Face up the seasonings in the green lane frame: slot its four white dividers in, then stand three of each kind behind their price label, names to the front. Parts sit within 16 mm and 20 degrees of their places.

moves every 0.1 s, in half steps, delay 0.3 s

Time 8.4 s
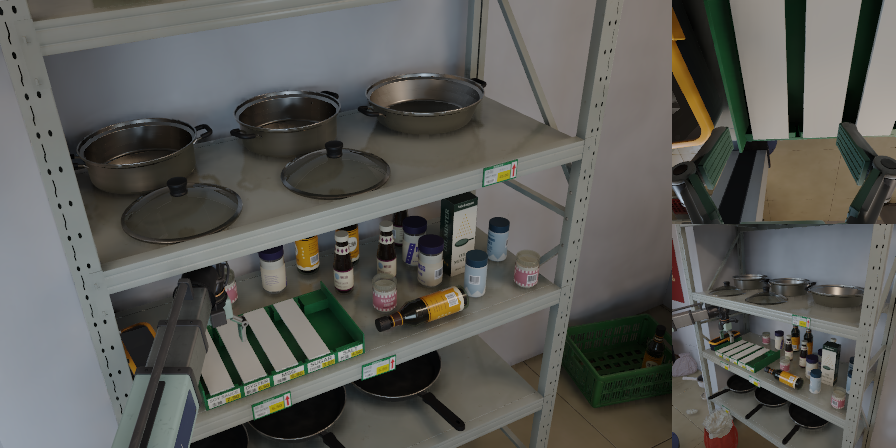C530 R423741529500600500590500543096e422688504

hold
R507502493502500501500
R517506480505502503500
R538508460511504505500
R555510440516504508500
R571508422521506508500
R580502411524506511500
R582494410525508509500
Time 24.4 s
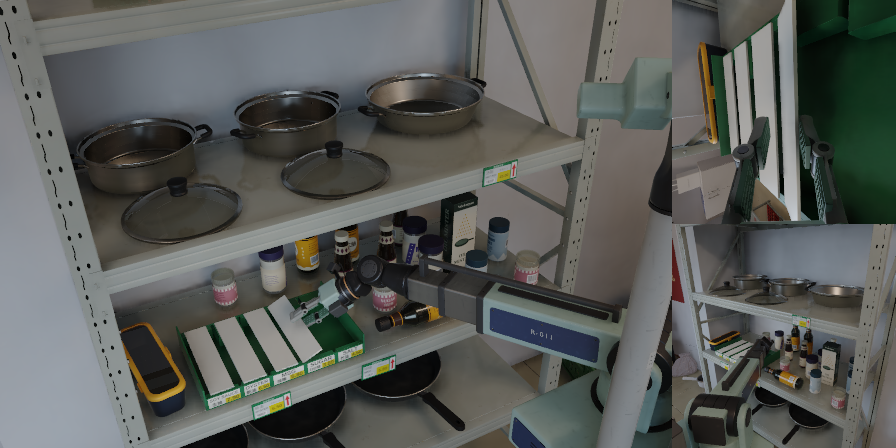C530 R467752564418558499556579527005e533718550

hold
R502492501502500494500
R506484502506500487500
R509476504508500479500
R511474505512500474500
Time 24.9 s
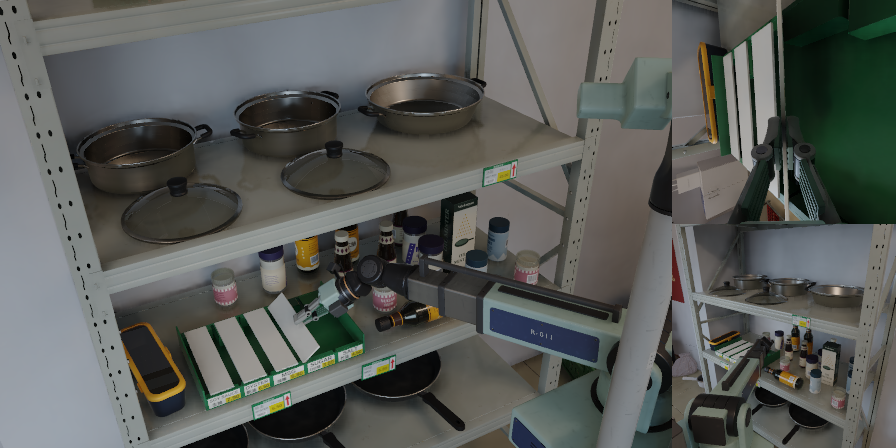C530 R467752564419558499556578527003e533717550

R512474508514500471500
R512480508515500469500
R512482508515502469500
R513486506515502469500
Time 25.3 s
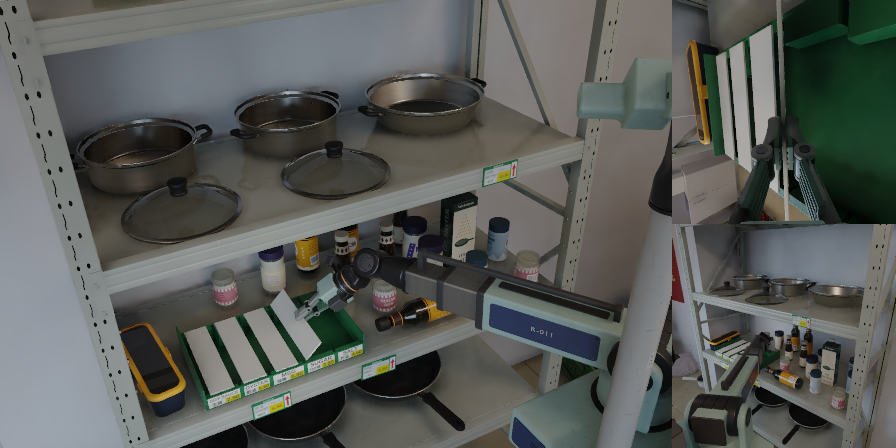C530 R468749564426567502565570531003e531710549

R511486505515502469500
R511486505515500469500
R512486508515500469500
R513488506515500469500
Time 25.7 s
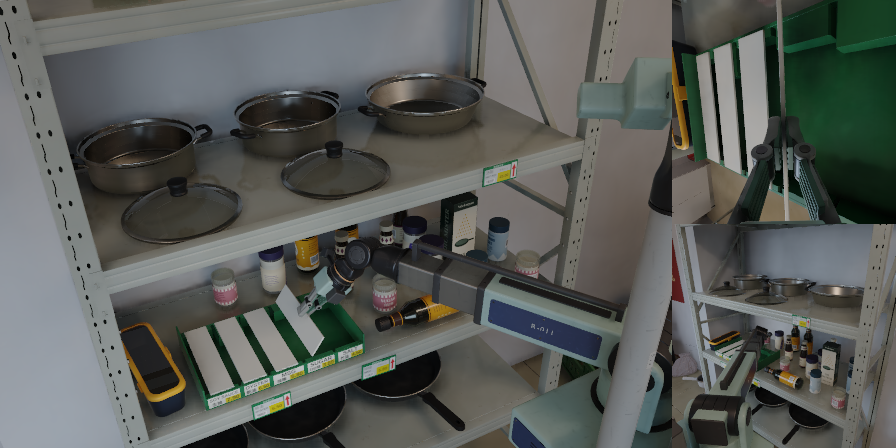C530 R470746565438578509575556535003e526703547

R511490505515500469500
R511490505517500470500
R511494505518502471500
R509496504520502472500
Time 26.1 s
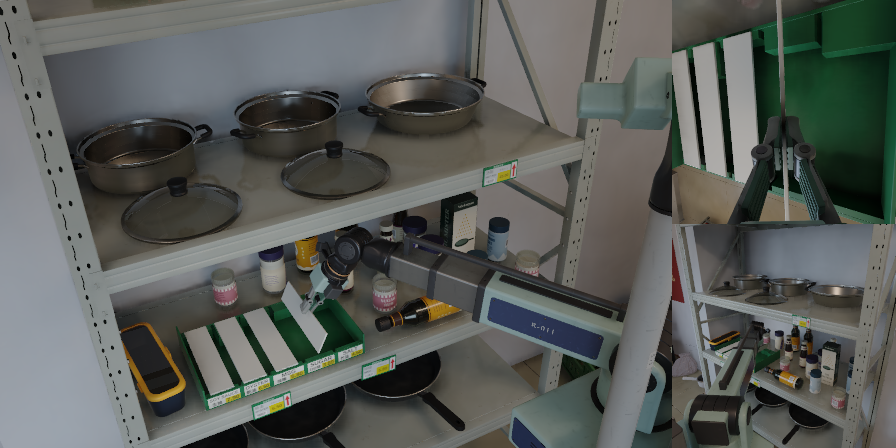C530 R472744566451586515583540539003e521698545

R509498504520502472500
R508498505520502472500
R509498504519500474500
R509498504519500474500
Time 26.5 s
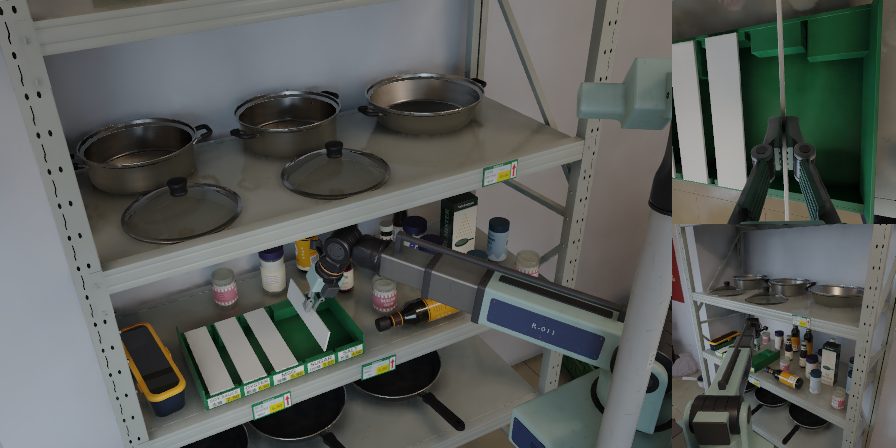C530 R473744567466591525588521542003e515695541

R508498503517500477500
R505498503515502481500
R503498502509502487500
R503498502505502492500
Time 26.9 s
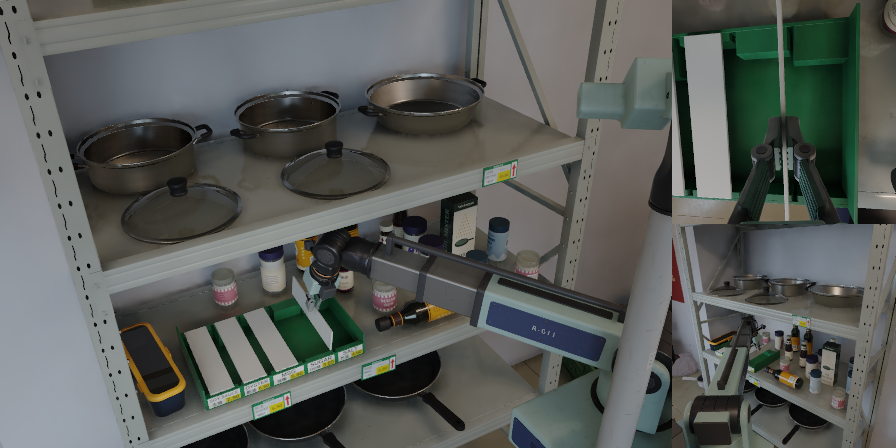C530 R475743567478592534590506543003e510694538

hold
hold
hold
hold
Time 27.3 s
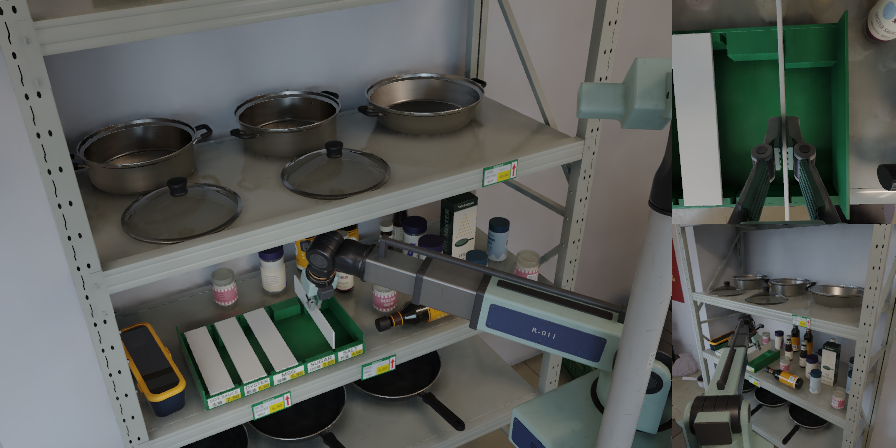C530 R475743568483591537590500543003e508694536

R500502500
R498508499
R498512499
R500516500
R501516498
R502516497
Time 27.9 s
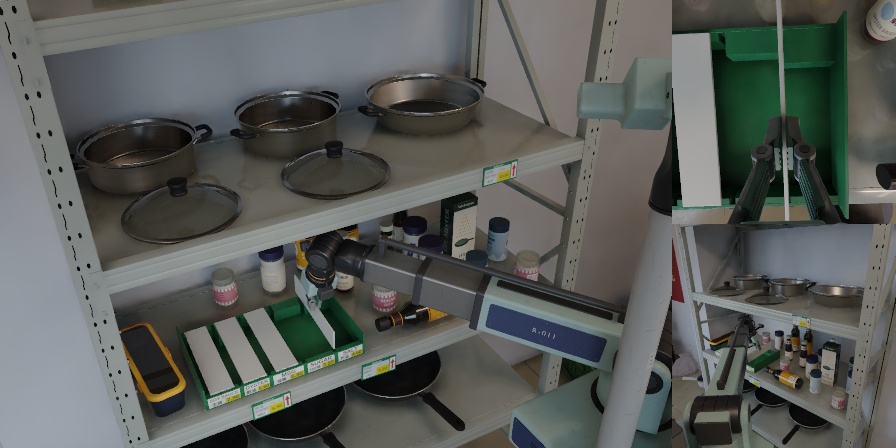C530 R475744568483591537591500542003e508695536

R503514495
R503514492
R503512495
R502514497
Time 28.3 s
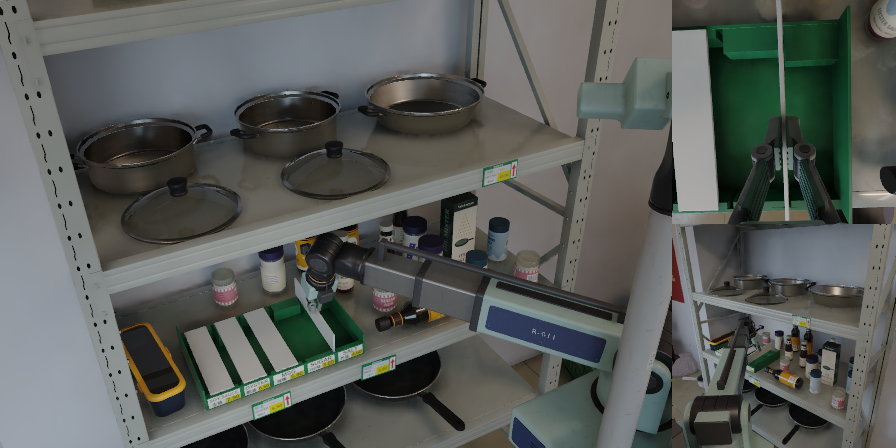C530 R475746567483591537591500543003e508697536

R501514498498498499500
R501514498496498500500
R500514500494498498500
R500516500492500497500
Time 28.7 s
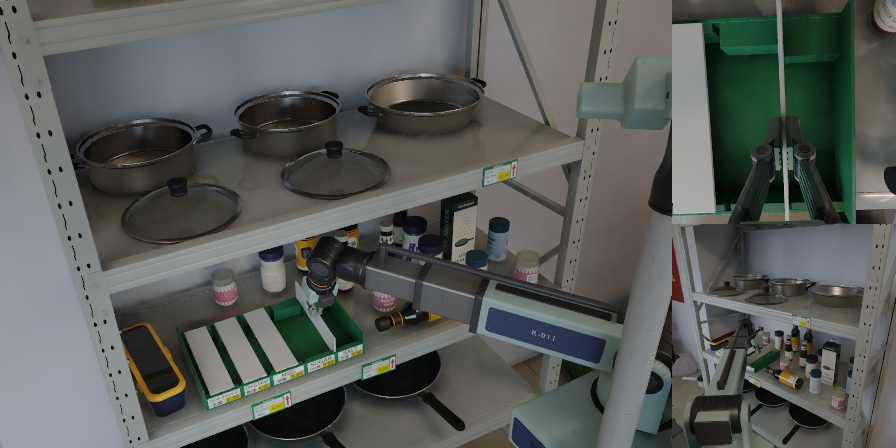C530 R476748567483591537591500543003e508699535

R500516500493500496500
R499516502493500496500
R499516502493500496500
R499516502
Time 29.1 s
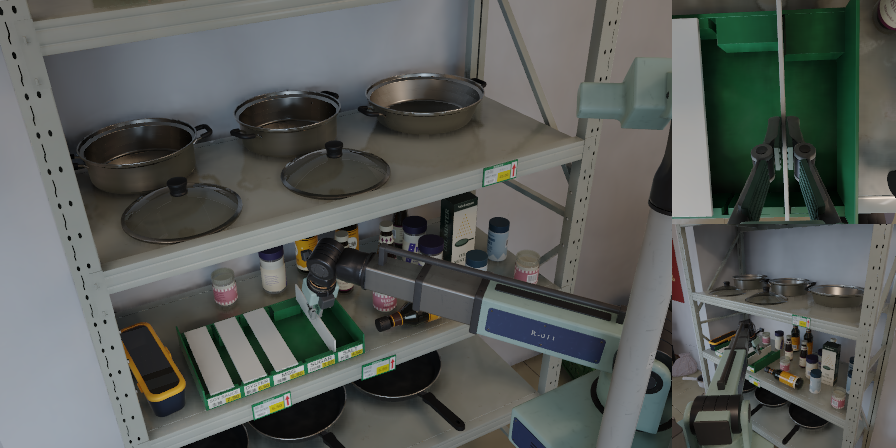C530 R475750567483592535590500543003e507700537

R499516502494500498500
R499516502
R499516502
R499516502500500500500
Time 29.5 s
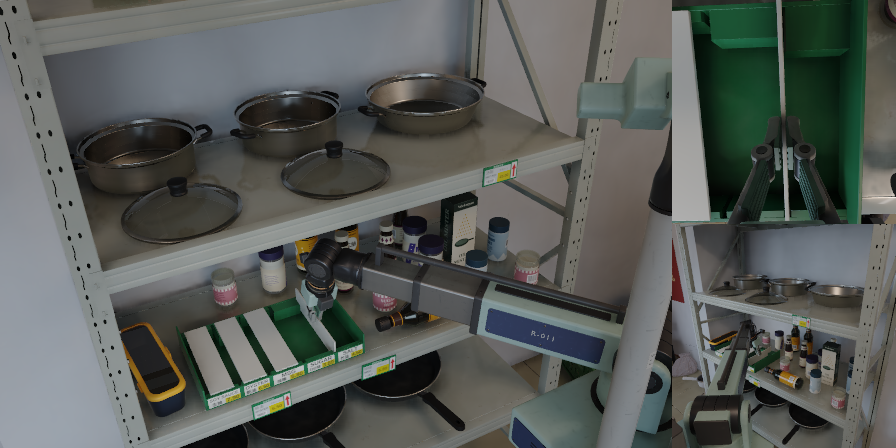C530 R475753567485594532590500543003e506701539

R499518502
R499500502
hold
hold
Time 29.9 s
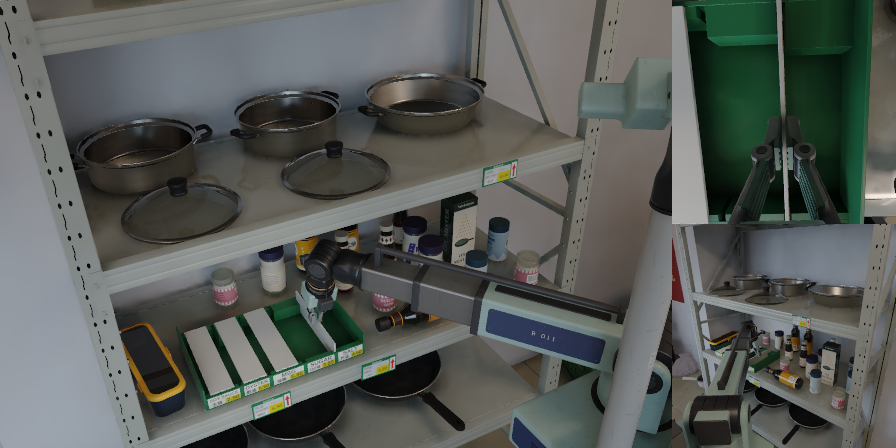C530 R475754568485594531590500543003e506702539

hold
hold
hold
R500502500500500500518
hold
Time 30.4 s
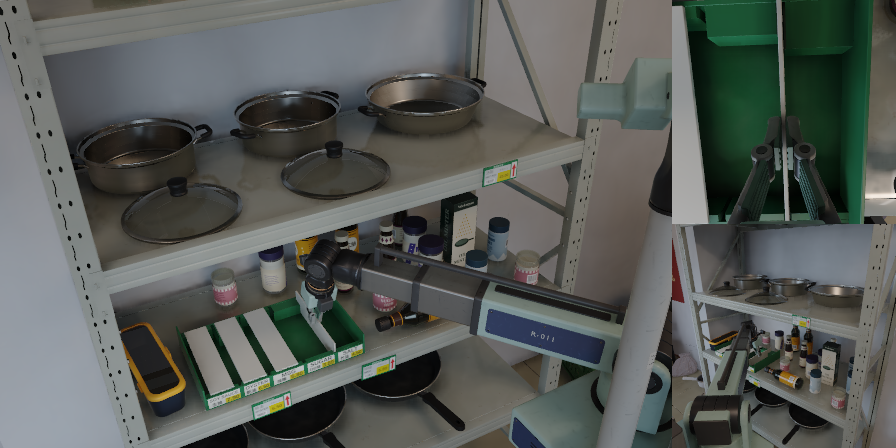C530 R475754568485594531590500543003e506702539

hold
hold
hold
hold
R500488500500500500503
